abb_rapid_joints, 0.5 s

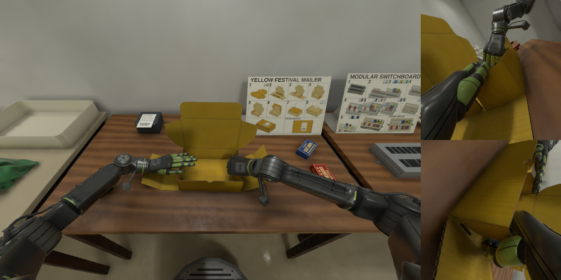R joints 47 46 -73 112 34 -46 -25, 489 -117 21, 62 -18 -76, 14 98 -13, 0, tips 14 41 124, 21 53 125, 4 52 124, -12 51 121, -27 50 109. L joints 32 41 -45 74 129 -61 -88, 460 130 8, 0 -60 -80, -18 78 -59, 29, tips 49 -104 76, 27 -143 97, 4 -154 102, -17 -142 101, -37 -125 84. Torso joints 393. Base. Head 0 45. Camera 98 0 585, 71 0 -71, 0 -100 0
T_ROB_R: MoveAbsJ [47.5,46.1,-72.6,111.7,33.6,-45.7,-25.3], vmax, fine, tool0;
T_ROB_R: g_MoveTo 0.0;
T_ROB_R: Set_thumb [13.5,41.0,124.2];
T_ROB_R: Set_index [20.7,53.0,124.8];
T_ROB_R: Set_middle [4.4,52.1,124.0];
T_ROB_R: Set_ring [-12.5,51.1,121.1];
T_ROB_R: Set_little [-26.5,49.8,109.1];
T_ROB_L: MoveAbsJ [32.1,40.9,-45.4,74.3,129.0,-61.3,-87.7], vmax, fine, tool0;
T_ROB_L: g_MoveTo 29.1;
T_ROB_L: Set_thumb [49.0,-104.4,76.2];
T_ROB_L: Set_index [26.6,-143.5,96.8];
T_ROB_L: Set_middle [4.4,-153.6,102.2];
T_ROB_L: Set_ring [-17.4,-141.9,101.4];
T_ROB_L: Set_little [-37.1,-124.7,83.5];
Set_torso [393.5];
Set_base [0.0,0.0,0.0];
Set_head [0.0,45.0];

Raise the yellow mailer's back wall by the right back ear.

T_ROB_R: MoveAbsJ [49.1,45.1,-72.2,111.9,35.1,-48.3,-24.9], vmax, fine, tool0;
T_ROB_R: g_MoveTo 10.4;
T_ROB_R: Set_thumb [13.6,30.3,124.1];
T_ROB_R: Set_index [20.7,63.5,124.8];
T_ROB_R: Set_middle [4.2,62.4,124.4];
T_ROB_R: Set_ring [-12.7,59.1,120.7];
T_ROB_R: Set_little [-27.3,60.6,109.5];
T_ROB_L: MoveAbsJ [31.7,40.3,-46.3,73.0,127.8,-61.3,-88.0], vmax, fine, tool0;
T_ROB_L: g_MoveTo 33.6;
T_ROB_L: Set_thumb [57.3,-99.7,78.8];
T_ROB_L: Set_index [27.0,-143.2,97.2];
T_ROB_L: Set_middle [4.2,-153.1,102.6];
T_ROB_L: Set_ring [-18.1,-145.0,97.3];
T_ROB_L: Set_little [-44.3,-121.8,83.1];
Set_base [-0.1,0.0,0.0];
